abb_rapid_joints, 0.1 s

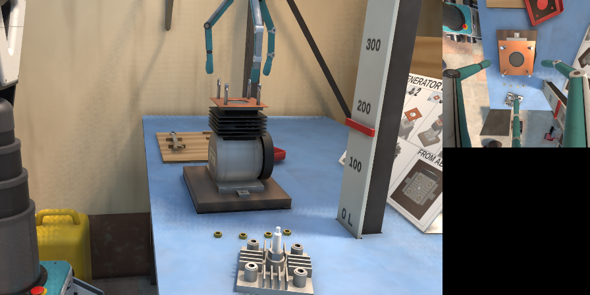R joints 103 46 -85 81 -86 103 -121, 591 -228 1035, 0 0 -100, 92 -39 0, 128, tips 0 -71 199, 61 35 199, -61 35 200. Torso joints 309. Camera 443 -1052 1121, 13 95 -29, 99 -12 5
MoveAbsJ [103.4,45.6,-84.7,81.0,-85.6,103.0,-120.6], vmax, fine, tool0;
g_MoveTo 127.8;
Set_thumb [0.0,-70.6,199.4];
Set_index [60.6,35.1,199.2];
Set_middle [-60.7,35.2,199.6];
Set_torso [308.7];

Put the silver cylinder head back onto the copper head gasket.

MoveAbsJ [103.7,45.8,-84.6,80.7,-85.5,103.4,-121.1], vmax, fine, tool0;
g_MoveTo 121.2;
Set_thumb [0.0,-64.6,199.4];
Set_index [55.6,32.1,199.2];
Set_middle [-56.7,32.2,199.7];
